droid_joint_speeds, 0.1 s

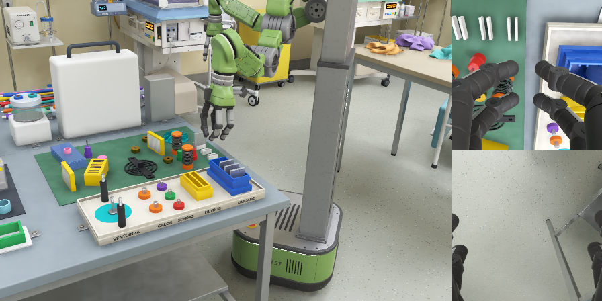R joints 0 -29 80 64 116 152 27, 443 -194 117, 0 0 -100, 1 100 0, 126, tips 18 -74 147, 18 74 147, -18 74 147, -18 -74 147. L joints 84 -6 55 68 128 143 0, 145 644 110, 9 10 -99, -75 66 0, 15, tips 19 15 147, 18 -16 146, -18 -15 147, -18 15 146. Torso joints 699. Base. Camera -262 1825 650, 27 -86 -43, -95 -31 3

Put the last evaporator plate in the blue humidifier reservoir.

[0.01, 0.01, -0.01, 0.00, 0.00, 0.00, 0.00, 0.00, 0.000, 0.000, 0.000, 0.000, 0.000, 0.000, 0.000, 0.000, 0.000, 0.000, 0.000, 0.000, -0.69, -0.60, 0.38, 0.14, -0.65, 0.46, 0.19, 0.88, 0.000, 0.000, 0.000, 0.000, 0.000, 0.000, 0.000, 0.000, 0.000, 0.000, 0.000, 0.000, 0.000, 0.000, 0.000, 0.00]
